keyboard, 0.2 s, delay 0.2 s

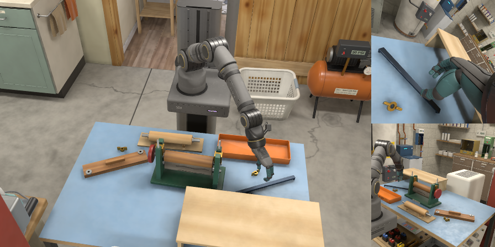R 285 1076 887, -1 100 2, 41 2 -91, 40, tips 13 13 104, 20 66 106, 6 66 105. Base. Camera 2024, 0 68 73, 100 0 0

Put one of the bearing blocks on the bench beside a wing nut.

> a34 r39 w6 q11
